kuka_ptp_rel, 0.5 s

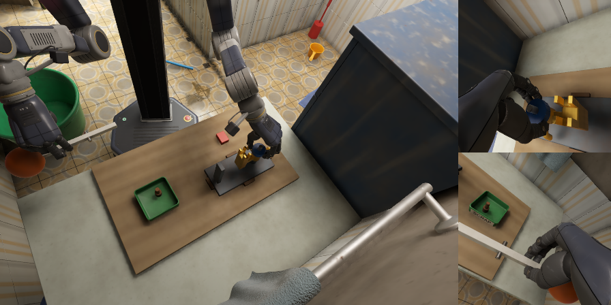R joints -42 28 50 109 -1 -96 -35, 485 -137 203, 0 0 -100, 91 42 0, 7, tips 15 33 124, 25 54 126, 6 56 125, -10 43 56, -22 42 51. L joints 56 20 -53 97 -14 -88 54, 471 376 118, 0 0 -100, -53 -85 0, 35, tips 16 -19 124, 25 -69 126, 6 -70 126, -10 -40 61, -21 -40 55. Torso joints 637. Base. Camera 805 140 783, -44 18 -88, 12 98 15

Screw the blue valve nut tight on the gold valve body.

R: PTP_REL {A1 0.08, A2 0.17, A3 -0.08, A4 -0.01, A5 -0.12, A6 -0.14, A7 -0.02}
R: GRIP(0.0)
R: SET_thumb({thumb_x 1.4, thumb_y 0.6, thumb_z -0.1})
R: SET_index({index_x 0.1, index_y -1.0, index_z -0.4})
L: PTP_REL {A1 18.42, A2 0.10, A3 -2.89, A4 0.97, A5 34.09, A6 14.00, A7 -56.82}
L: GRIP(20.2)
L: SET_middle({middle_x 0.1, middle_y 0.9, middle_z -0.2})
L: SET_ring({ring_x 0.1, ring_y -0.5, ring_z -3.0})
L: SET_little({little_x -0.3, little_y -1.1, little_z -2.4})
SET_torso({t1 -0.9})
